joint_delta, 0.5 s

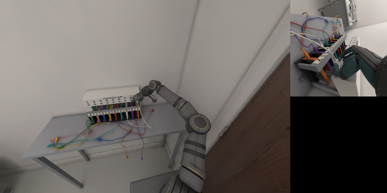R joints 46 68 95 73 -45 62 -77, 603 82 1033, 47 4 -88, -5 100 2, 5, tips 15 26 90, 16 51 92, 5 38 53. Torso joints 516. Base. Camera 25 140 1504, 79 -17 -59, -21 -98 0

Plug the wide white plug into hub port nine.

R499500499498500501500495t500507497i500493496m500500500 B500500500
